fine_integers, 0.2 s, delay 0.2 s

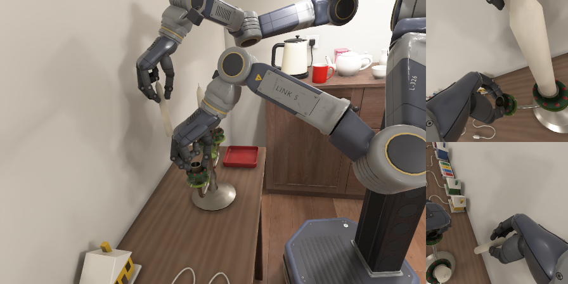R 631 122 1103, 0 0 -100, 89 46 0, 11, tips 15 32 125, 24 58 125, 6 58 126, -10 41 61, -21 40 55. L 551 241 972, 0 0 -100, -99 -15 0, 23, tips 12 -27 125, 24 -65 125, 7 -65 125, -9 -40 59, -21 -39 54. Base. Camera 465 731 1288, 7 -88 -48, -99 -2 -11
63052,12183,110343,16244,26859,4,1082,1534,3216,12454,2410,5772,12544,576,5825,12569,-969,4128,6145,-2124,3996,5544,55100,24091,97234,23798,-20487,35,2261,1205,-2718,12452,2387,-6494,12512,662,-6462,12495,-948,-4000,5882,-2137,-3949,5363,0,0,0

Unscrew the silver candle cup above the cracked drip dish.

63006,12215,110383,16241,26855,6,0,1495,3611,12358,2314,5596,12503,569,5566,12470,-977,4144,6134,-2092,3994,5528,55094,24023,97246,15846,-27116,-10,2761,1342,-2440,12451,2390,-6785,12504,667,-6737,12475,-954,-4015,5993,-2105,-3940,5366,-8,11,-4
